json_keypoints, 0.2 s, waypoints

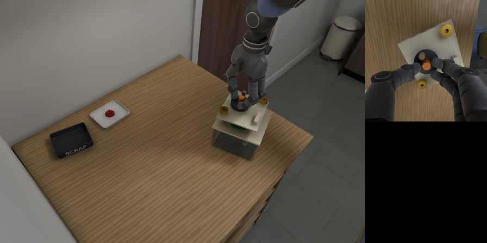R 625 -167 190, 0 0 -100, -97 23 0, 21, tips 0 -23 177, 15 21 178, -15 21 178. Base. Camera 386 428 754, 41 -53 -74, -77 -63 3
{"arm": {"points": [624.9, -166.9, 310.0, 645.2, -171.8, 190.1, 605.4, -162.5, 189.9], "thumb": [0.0, -22.6, 176.9], "index": [15.2, 20.8, 178.2], "middle": [-15.2, 20.8, 178.2]}, "base": [0.0, 0.0, 0.000]}

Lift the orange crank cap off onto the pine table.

{"arm": {"points": [624.9, -166.9, 309.7, 642.2, -171.1, 189.8, 608.3, -163.2, 189.6], "thumb": [0.0, -16.6, 176.9], "index": [15.2, 15.8, 178.2], "middle": [-15.2, 15.8, 178.2]}, "base": [0.2, 0.2, 0.000]}
